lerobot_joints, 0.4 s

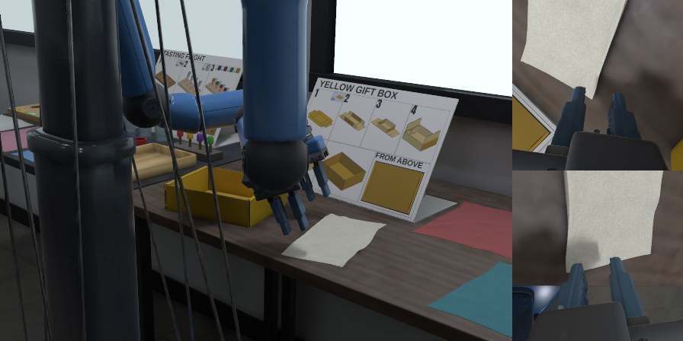R joints -48 -16 110 -21 -101 20, 289 -98 61, 17 -33 -93, 39 -84 37, 26. L joints -21 7 87 17 -79 -135, 481 -9 61, 13 -35 -93, -39 84 -38, 26. Torso joints 757. Base. Camera -687 -894 553, 70 65 -29, 68 -73 1
{"right_j1.pos": -48.3, "right_j2.pos": -15.9, "right_j3.pos": 110.2, "right_j4.pos": -20.8, "right_j5.pos": -101.4, "right_j6.pos": 20.2, "right_grip.pos": 28, "left_j1.pos": -21.4, "left_j2.pos": 6.8, "left_j3.pos": 86.8, "left_j4.pos": 16.7, "left_j5.pos": -78.9, "left_j6.pos": -135.5, "left_grip.pos": 28, "t1.pos": 756.8, "forward.pos": 0.0, "left.pos": 0.0, "turn_left.pos": 0.0}

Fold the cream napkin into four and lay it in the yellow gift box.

{"right_j1.pos": -36.4, "right_j2.pos": -21.4, "right_j3.pos": 117.4, "right_j4.pos": -17.5, "right_j5.pos": -91.4, "right_j6.pos": -4.8, "right_grip.pos": 32, "left_j1.pos": -23.9, "left_j2.pos": 4.5, "left_j3.pos": 92.6, "left_j4.pos": 11.3, "left_j5.pos": -82.8, "left_j6.pos": -117.2, "left_grip.pos": 34, "t1.pos": 756.9, "forward.pos": 0.0, "left.pos": -0.1, "turn_left.pos": 0.0}
